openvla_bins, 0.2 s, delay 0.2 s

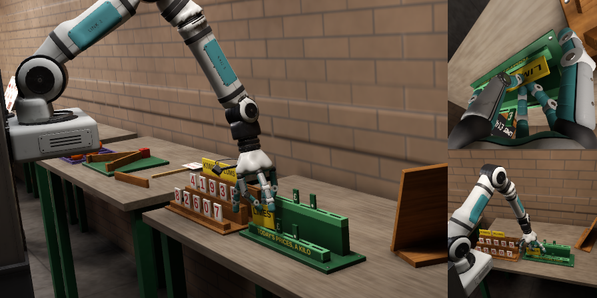R 101 150 1661, 21 98 1, 85 -19 49, 3, tips 0 -8 146, 89 -29 145, 6 8 146, -6 8 146, -89 -29 145. Base. Camera 585, -9 -98 -20

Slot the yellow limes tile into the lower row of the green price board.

131 136 126 139 126 134 12 128 128 128 128 128 128 128 128 128 128 128 128 128 128 128 128 128 128
